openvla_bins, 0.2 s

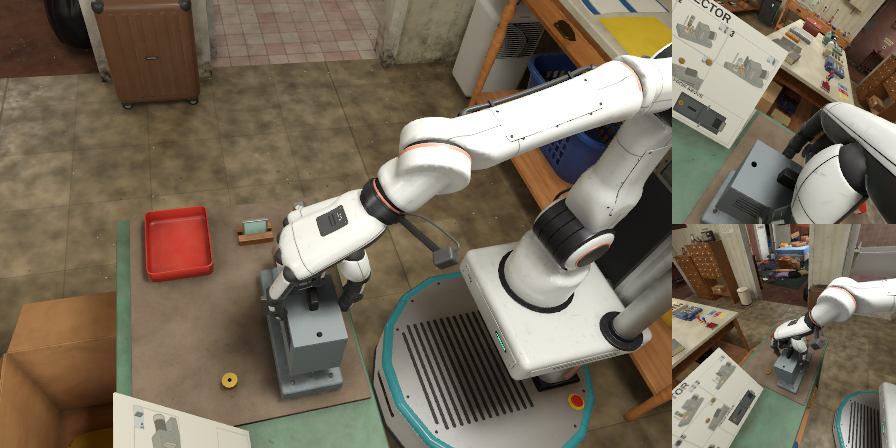R -34 121 779, -12 67 73, -96 10 -25, 48, tips 22 19 176, 21 114 178, 9 62 91, -14 59 81, -31 59 73. Base. Camera 893, 11 -61 -78

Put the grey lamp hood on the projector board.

130 108 101 128 128 128 62 128 128 128 128 128 128 128 129 127 128 128 127 128 128 128 128 128 128
